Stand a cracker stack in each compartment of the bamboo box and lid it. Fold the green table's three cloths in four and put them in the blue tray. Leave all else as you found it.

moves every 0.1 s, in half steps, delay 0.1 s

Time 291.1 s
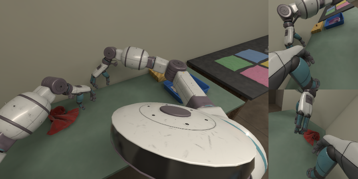C540 R428648439500600500408500462062t521517653i530599654m506599654e557614424 L416646392500600500454500411062t521483653i530401655m506401655e367609264

R424516470 L405514463500474500500e494504432
R425518469 L405518463500474500500e496508440
R425520469502502501500e436504485 L406520466499474502500e499510442
R424516470501504503500e438498482 L406518466499474502500e498506444
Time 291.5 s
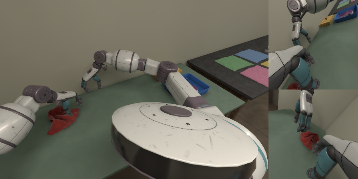C540 R412652433501600500407501463062t521517653i530599654m506599654e543614422 L396649384501600500471500404062t521483653i530401655m506401655e366610249

R424514470 L406516466502474501500e501504446
R427520470500502500500 L405520463500472500500e501508453
R427522470502502501500 L404520464499472502500e502508456
R427528470502502501500 L406524466499474502500e503508459
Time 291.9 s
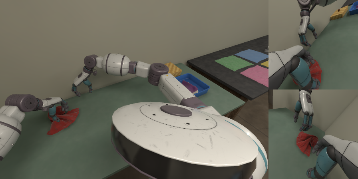C540 R394656426501600499406500465062t521517653i530599654m506599654e525614416 L373653376501600500493500400062t521483653i530401655m506401655e366612236

R430534472502502501500 L409530468501476503500e503510462
R436540473 L412538470502476501500e503508469
R447552478 L429552478502480501500
R460558484499502502500 L445564486502484501500
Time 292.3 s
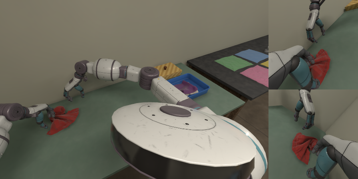C540 R382662420501600500406500466062t521517653i530599654m506599654e515616411 L356659370500600500509500400062t521483653i530401655m506401655e366614231

R475552491 L466560494501490503500
R484536495 L479542499
R492516497 L493520500502498501500
R499504497502500501500 L498508499
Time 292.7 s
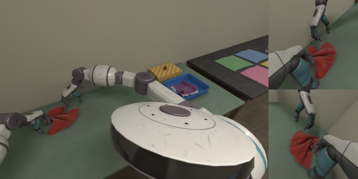C540 R375672418500600499406500467062t521517653i530599654m506599654e509622407 L347671368500600501517501401062t521483653i530401655m506401655e367617229

hold
hold
hold
L500500500
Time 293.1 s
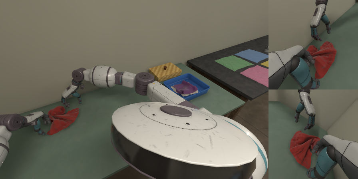C540 R375673418500600500406500467062t521517653i530599654m506599654e509622407 L347672368500600501518501402062t521483653i530401655m506401655e367618228

hold
L503498499
hold
hold
hold
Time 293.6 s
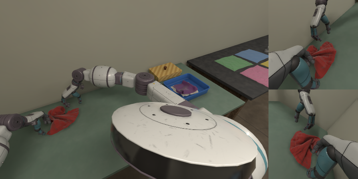C540 R375673418500600500406500467062t521517653i530599654m506599654e509622407 L347672368500600501518501402062t521483653i530401655m506401655e367618228

R500508500 L500508500
R500516500 L500516500
R500524500 L500526500
R499528497 L499530502
R499532497 L500534500
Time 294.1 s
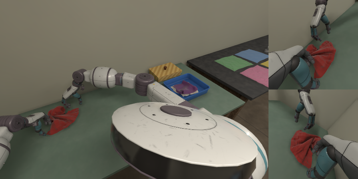C540 R375676418500600500406500467062t521517653i530599654m506599654e509624407 L347675368500600501518501402062t521483653i530401655m506401655e367619228

R501534498e502512501 L501534498
R501534498 L501532498e500504500
R501532498 L502532501e500502500
R501530498 L502530501
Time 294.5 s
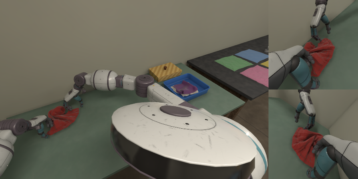C540 R375683417500600500406500467062t521517653i530599654m506599654e509627407 L347682368500600501518501402062t521483653i530401655m506401655e367621228

R501530498 L500530500
R500522500 L500522500
R501516498 L501516498
hold
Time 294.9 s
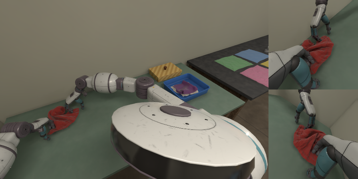C540 R375689417500600500406500467062t521517653i530599654m506599654e509631406 L348688368500600501518501402062t521483653i530401655m506401655e367622229

R500508500 L500506500
hold
Rt501499500
Rt501503500i500498500m500499500 Lt500497500i500502500m500502500
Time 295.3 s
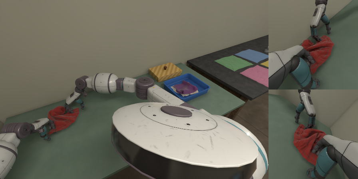C540 R375689417500600500406500467062t521517653i530599654m506599654e509631406 L348688368500600502518502402062t521483653i530401655m506401654e367622229

Rt501507500i500495500m500495500 Lt500493500i500505500m500505500
Rt501511500i500492500m500492500 Lt500489500i500509500m500509500
Rt501512500i500489500m500490500 Lt500488500i500510500m500511500
Rt501505500i500498500m500499500 Lt501497500i500502500m500501500
Rt501516497i500491498m500496499 Lt501488498i500507498m500503499
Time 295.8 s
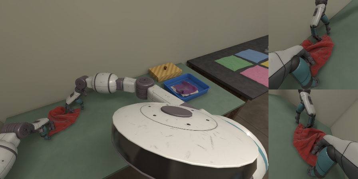C540 R376689417500600500406500467048t521523653i530591654m506591654e509631406 L348688368500600501518501402046t521476653i530409655m506409654e367622229

Rt502527494i500485497m500492498 L499508502500500500500t502478495i500514497m500506498
Rt502528493i500483496m500490498 Lt503471493i500518496m500510498
Rt502519494i500487497m500491498 Lt502479494i500514497m500508498
Rt498483505i500510503m500503502 Lt500493499i500506499m500505500
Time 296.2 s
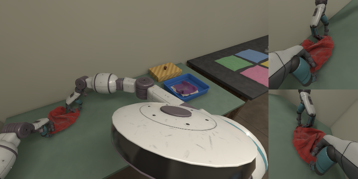C540 R375689417500600500406500467012t523547648i530576652m506583652e509631406 L348688368500600501518501402015t523455649i530423652m506416652e367622229

Rm500506503 Lt499505503i500499501m500502501
Rt498480505i500514504m500508504 Lt499512504i500496502m500499502
Rt500489502i500509502m500503502 L500502500t499512504i500495502m500499502
Rt500491501i500505501
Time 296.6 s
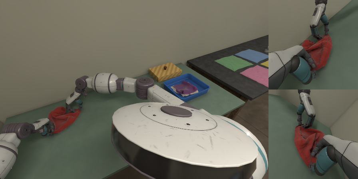C540 R375689417499600500406499467029t521536652i530584654m506586654e509631406 L348688368500600501518501402010t523453650i530426652m506421653e367622229

R499502502t500492501 Li500498501
Rm500502500 L499504502i500500501m500500501
hold
Rt500501500i500499500
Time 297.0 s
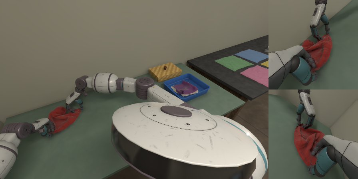C540 R375689417499600500406499467040t521527654i530588655m506587655e509631406 L348688368500600501518501402017t522460652i530423654m506421654e367622229

Rt500502500i500498500m500499500 Lt500500501
Rt500504499i500497499 Lt500501500
R500506500t501508499i500495499m500497499 L498506499500500500500
R500510500499500502500t501508499i500495499 L498510499t499502500m500501500
R502510501t500501500i500501500m500501500 L498510499
R500510500499500502500m500501500 L497510501500500500500
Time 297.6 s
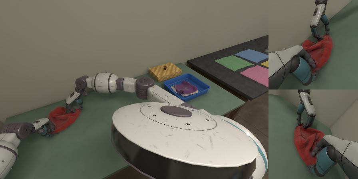C540 R376689417499600500406499467033t521531653i530583654m506585654e509631406 L348688368500600502518502402017t522460652i530423654m506422654e367622229

Lt500502501m500499500
R497510501t501498501
Li500499500
Rt501502500i500497500m500497500 Lt500496499i500503499m500502500
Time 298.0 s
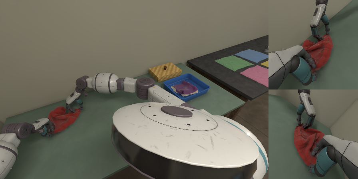C540 R376689417499600500406499467034t521531653i530586654m506586654e510631407 L348688368499600502518502402017t522460652i530423654m506422654e367622229

Rt500505500i500496500m500496500 Lt500488497i500509498m500505499
Ri500496500m500496500 Lt501479493i500514495m500507497
Ri500496500m500496500 Lt502480494i499512496m500506498
Rt500505500i500496500m500496500 Lt502486495i499510497m500505499
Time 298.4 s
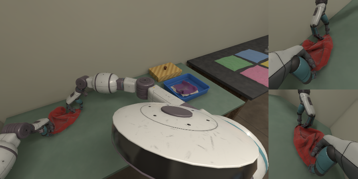C540 R376689417499600500406499467030t521532653i530582654m506582654e510631407 L348688368499600502518502402002t522451650i530430652m506426652e367623229

Rt500506500i500496500m500496500
Ri500496500m500496500 L497508501t502486495i500511496m501505499
Rt500508499i500496500m500496500 Lt502484495i500512496m501505499
Rt500509499i500496500m500496500 Lt502484494
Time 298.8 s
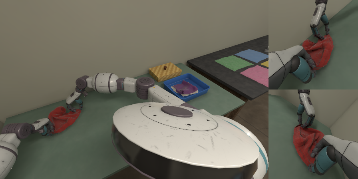C540 R376688417499600500406499467024t521533654i530578654m506577654e510631407 L348688368499600502518502402000t522450650i529430653m506429653e367623229

Ri500495500m500496500 Li499513495m500506498
Rt500508499i500495500m500496500 Lt502483494i499514495
Rt500507499i500495500m500495500
Rt501507499i500495500m500495500
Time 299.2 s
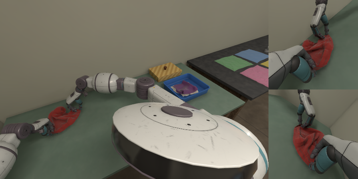C540 R376688417499600500406499467013t521538654i530572655m506572654e510631407 L348688368500600502518502402000t522450651i529430653m506430653e367623229

Rt501507499i500495500m500495500 Lt502482493i500515495m500506498
Rt501507500i500495500m500495500
Ri500494500m500495500 Li500515494
Rt500507499i500494499m500495500 Lt502480492i500515494m501506497
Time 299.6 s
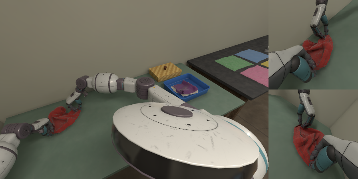C540 R376688417499600500406499467003t521543654i530566655m506566654e510631407 L348688368500600502518502402000t522450651i530430654m506430653e367623228

Rt500508499
Rt500508499
Rt500508499
Rt500509499
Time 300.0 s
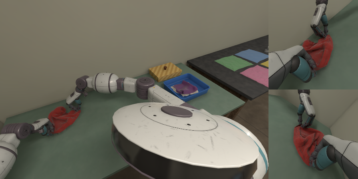C540 R376688417499600500406499467000t521547654i530562654m506561654e510631407 L347688368499600503518503402000t523450651i531431654m506431653e367623228

Rt501509497i500496499m500498499
Rt502518493i499489496m501494497
Rt504527489i499482493m501491496
Rt504528489i499482492m501492496
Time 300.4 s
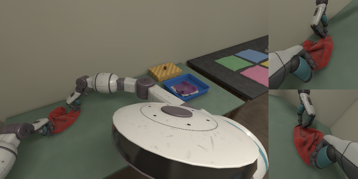C540 R376688417499600500406499467000t520550654i530562655m506560654e510631407 L347688368499600503518503402000t523450651i531431654m506431653e367623228

hold
hold
R498506503 L500504500
R498500503 L500498500
R499492502 L500490500500500500500
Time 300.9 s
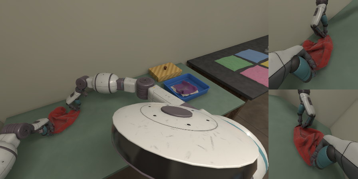C540 R376689417499600500406499467000t519550654i526562654m506559654e510631407 L347688368499600502518502402000t523450651i531430654m506431653e367622228

R500482500 L500480500
R500474500 L500474500
R500474500 L500472500
R500480500 L500476500
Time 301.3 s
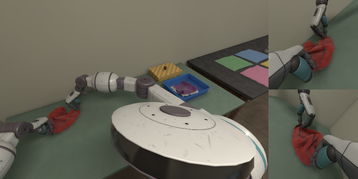C540 R375685417499600500406498467000t519550654i526562654m506559654e510630407 L347685368499600503518503402000t523450651i531430654m506431653e367622228

R500482500t503502499i504502500m499505500 L498480499502500501500
R500486500 L498484499
R500488500t502501500 L500488500
Rt503519493i500488495m500496498
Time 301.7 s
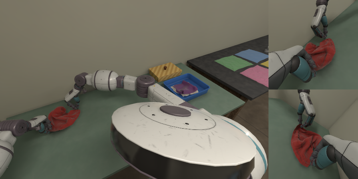C540 R375681417498600500406498467000t520550653i529565655m506562654e510628407 L347680368499600503518503402000t523450651i531430654m506431653e367621227

Rt503518494
Rt502508497i500494498m501498499
Rt502502499i500498499m501501500
Rt501500500i500499500m500501501
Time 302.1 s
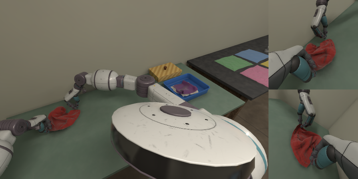C540 R375681417499600499406498467000t520552653i530565655m506563654e510628407 L347679368499600503518503402000t523450651i531430654m506431653e367621227

Rt501502499
R502498501t501502499i500499499m500501500 L500496500
R511492505498504499500t501490502i501511502m500512502 L502482501503498499500
R523482508496508500500t501474502i501528502m499528502e529484518 L503464502504498500500
R537472512496514500500t501460501i500537501m500540501 L508444503506496502500
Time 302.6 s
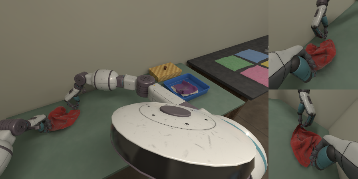C540 R376680417499600499405499468000t520550653i530567655m506567655e511627408 L347678368499600504518504402000t523450651i531430654m506431653e367620227

R545466512494516498500i499525499m500529499 L511430505506496502500e501478491
R550462515494518498500t500479498i499518498m501517498 L511426505508496503500e501476491
R550464515492518497500t500491498 L513426506509496501500
R551466514491520499500t500497499i500505499 L513428506509494501500
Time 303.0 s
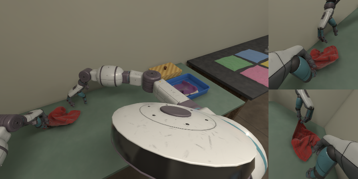C540 R385673420499600495402498479073t521511654i530603656m506605655e522623414 L349664369497600509521509403000t523450651i531430654m506431653e367616225

R552468512489522502500 L515428507508494503500
R555468511486524503500e572482525 L518428509508496503500
R557470511485524505500e578482524 L520428513506496502500
R557470508485526505500 L524430515508496503500
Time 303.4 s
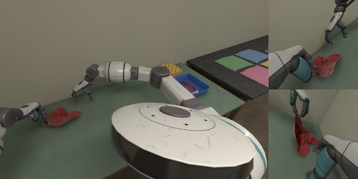C540 R397665422496599487400496498080t521508653i530608655m506608655e540618421 L353647371496599516525516404000t523450651i531430654m506431653e367612224

R555476507485526505500 L528436516508494503500
R553474506486524507500 L530434519508494503500
R554476504485524509500 L532436521508496503500e499480513
R554478504483526508500 L535438523508496503500e499476513
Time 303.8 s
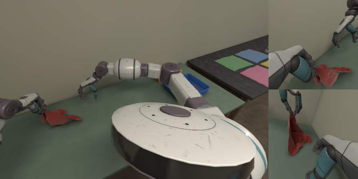C540 R407661423490597479401493515080t521508653i530608655m506608655e552617424 L358635374493598520528521406000t523450651i531430654m506431653e367611226

R553478503484526506500 L535438523508496503500
R553480503486524507500e573492504 L538440522508496503500
R553478503486524507500e573490502 L537440524508496503500
R553478503485524509500e572494499 L537440524508496503500
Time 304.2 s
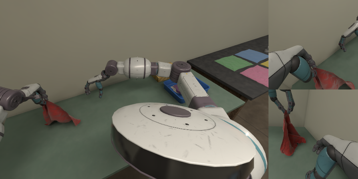C540 R418656423479594472406490534080t521508653i530608655m506608655e569616425 L365622379491596526530527409000t523450651i531430654m506431653e367606230

R553480503485526509500 L538440522508496503500
R551480502485526509500 L540440523508496503500
R551480502485524509500 L537440524508496503500
R548480503486524510500 L537440524508496503500
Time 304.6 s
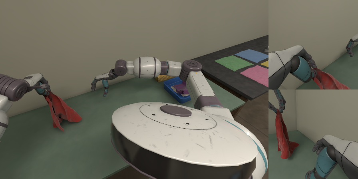C540 R429651424467589467415488552080t521508653i530608655m506608655e584615425 L373609384488594531532533411000t522450651i531430654m506431653e367601235

R548480503486524510500 L537442524509496504500
R548480500486524510500e562496488 L539440525509496504500
R548480500486524510500 L537438524507496504500
R543480499487524513500 L538440522507496504500e507466538
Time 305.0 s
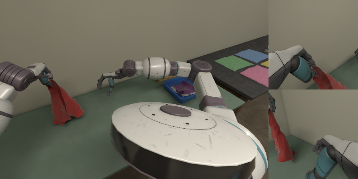C540 R438646424455582465427488568080t521508653i530608655m506608655e598616422 L381596390485592537534539415000t522450651i531430654m506431653e367597243

R540484500489524514500 L537442524508496503500e507466533
R537484498490524515500 L539440525508496503500e508468536
R534482496491522518500 L537440524508496503500e508470539
R531486496494522517500 L535444523508496503500e509472534
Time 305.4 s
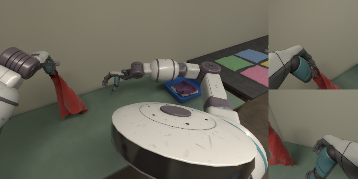C540 R447642424441574468442488581080t521508653i530608655m506608655e610618419 L389583395482590541535544418000t522450651i531430654m506431653e369590250

R527486498495520516500 L532448521508496503500e510472533
R520490499494514513500 L525460516505496503500e508476524
R514492500495510508500 L517472511503498502500
hold
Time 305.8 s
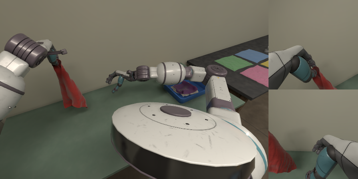C540 R452638424428565474455486588080t521508653i530608655m506608655e618621416 L396572399479587544537549421000t522450651i531430654m506431653e371584257

L502498501502500501500
R498500499
hold
L500500500
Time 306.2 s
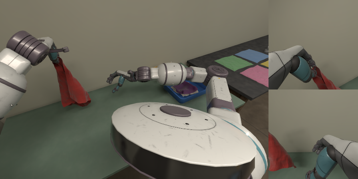C540 R453638424427564475458486590080t521508653i530608655m506608655e619622416 L397571400478586545537550422000t522450651i531430654m506431653e371583258

hold
hold
hold
hold
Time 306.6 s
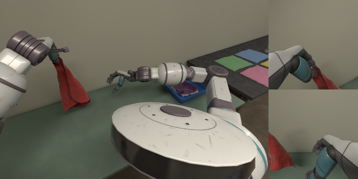C540 R453638424427564475458486589080t521508653i530608655m506608655e619622416 L397571400478586545537550422000t522450651i531430654m506431653e371584258

hold
hold
hold
Ri500499500
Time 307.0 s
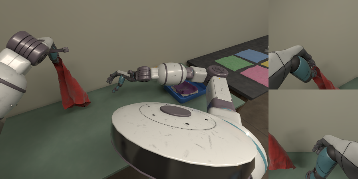C540 R453638424427564475458486589080t521508653i530608655m506608655e619622416 L397571400478586545537550422000t522450651i531430654m506431653e371584258

R497500498499504502500t500497500i500503500m500503500 L500500504498496499500
R496500495499508502500t500495500i500505500m500505500 L499500509498492499500
R494500491499512502500 L501498517498486499500
R490498489496516502500 L500498522500480500500
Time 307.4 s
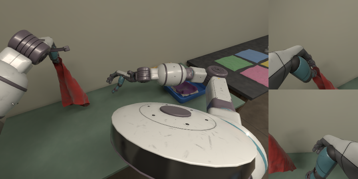C540 R452638423426563477460487591085t521505653i530611655m506611655e618623416 L397571400478587544539550422000t522450651i531430654m506431653e371583260

R488496485495520504500m500501500 L503498525498476499500
R486496484498520503500 L500496526498476499500
R486496484498520503500e466506512 L500494526498476499500
R487496482495522504500e464504512 L500496526498474499500
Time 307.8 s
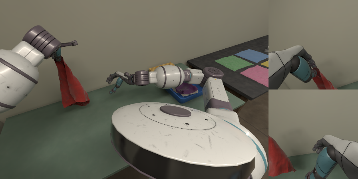C540 R450637421422561485473488595090t521503653i530613655m506613655e613625418 L396570405472588540551548429000t522450651i531430654m506431653e374579269

R486494484495522504500 L502498527498474499500
R486496484496520502500 L502498527498476499500
R486498484496520502500 L499498528498476499500e528472549
R486498484497522505500 L499498528498474499500
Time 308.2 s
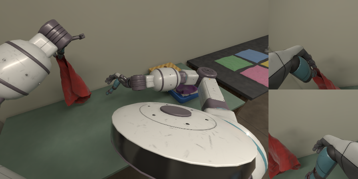C540 R447636418419558496488491599090t521503653i530613655m506613655e605627420 L396570411467589533564547439000t522450651i531430654m506431653e379574280

R485496483497522505500 L502496527500474500500
R486494484496520502500 L502498527497476501500
R486494484496520502500e441498510 L500496526498476499500
R485496483496522502500e439498510 L499496528498476499500
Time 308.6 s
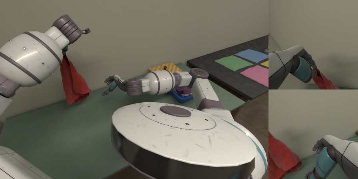C540 R444635415417556507503493600090t521503653i530613655m506613655e594629423 L396569416463589526575545451000t522450651i531430654m506431653e385569290

R485496483496522502500e435500508 L499496528498476499500
R485496483496520502500e435502506 L499498528498476499500
R485498486496520502500e436504504 L500498526498476499500
R485498486496520502500e438502503 L501498524499476502500
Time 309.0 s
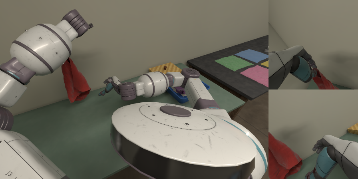C540 R441634412418554518519497598090t521503653i530613655m506613655e581629424 L395569421461590518583543465000t522450651i531430654m506431653e393566301

R487498487498516503500 L500498522499480502500
R490498489498514503500 L500498519500484500500
R494500491497510501500 L499498513498488499500
R494498494497506501500 L499500509
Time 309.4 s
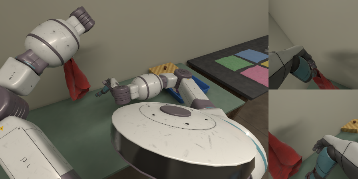C540 R439633410419553527531499595090t521503653i530613655m506613655e570630425 L395568426459591511588542477000t522450651i531430654m506431653e400564310

L501500503500496500500
R500500500500502500500
hold
hold
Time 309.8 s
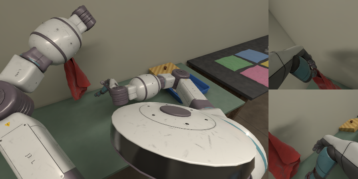C540 R439633410420553528534501594090t521503653i530613655m506613655e567630424 L395568427459591509589542480000t522450651i531430654m506431653e402564313

hold
hold
hold
hold
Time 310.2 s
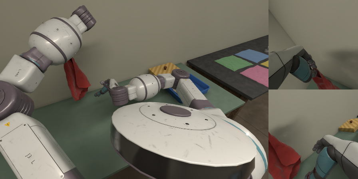C540 R439633410420553529534500594090t521503653i530613655m506613655e567630424 L395568427459591509589542480000t522450651i531430654m506431653e402564313

hold
hold
hold
hold
